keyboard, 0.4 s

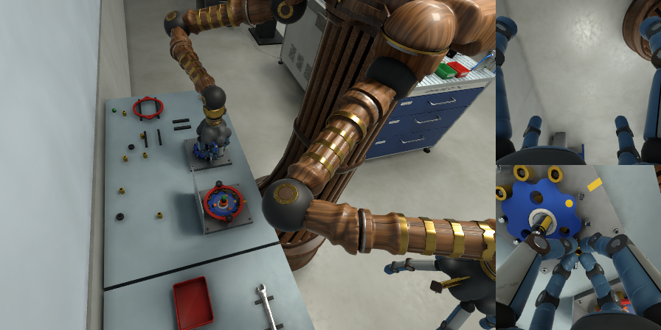R -62 857 768, 0 100 0, 49 0 -87, 9, tips 0 -15 178, 15 0 178, 0 14 179, -14 0 178. L 510 653 178, 0 100 0, -85 0 52, 195, tips 0 110 179, 110 0 179, 0 -110 179, -110 0 179. Base. Camera 1763, 7 77 64, 100 -9 0

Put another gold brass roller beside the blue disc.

R> f3 x9 thumb 0 -3 2 index 3 -1 4 middle 1 5 4 ring -5 1 4
